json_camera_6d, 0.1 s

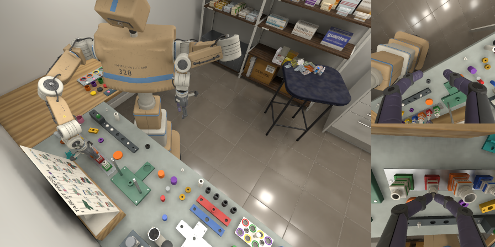R -525 180 1087, 4 44 90, -77 -56 31, 1, tips 0 -9 145, 0 9 146. L -23 -56 1018, -4 61 80, 38 75 -55, 37, tips 0 27 146, 0 -27 147. Base. Camera 1081, 4 -60 -80
{"right": {"position": [-0.525, 0.180, 1.087], "rotation": [-0.641, 0.699, -0.317, -0.767, -0.563, 0.309], "gripper": 0.001, "thumb": [0.000, -0.009, 0.145], "index": [0.000, 0.009, 0.146]}, "left": {"position": [-0.023, -0.056, 1.018], "rotation": [0.925, -0.280, 0.256, 0.378, 0.745, -0.549], "gripper": 0.037, "thumb": [0.000, 0.027, 0.146], "index": [0.000, -0.027, 0.147]}, "base": [0.000, 0.000, 0.000]}

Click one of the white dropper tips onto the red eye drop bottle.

{"right": {"position": [-0.525, 0.181, 1.089], "rotation": [-0.641, 0.698, -0.318, -0.766, -0.563, 0.310], "gripper": 0.000, "thumb": [0.000, -0.007, 0.145], "index": [0.000, 0.003, 0.144]}, "left": {"position": [-0.023, -0.057, 1.019], "rotation": [0.925, -0.280, 0.256, 0.377, 0.745, -0.550], "gripper": 0.037, "thumb": [0.000, 0.027, 0.146], "index": [0.000, -0.027, 0.147]}, "base": [0.000, 0.000, 0.000]}
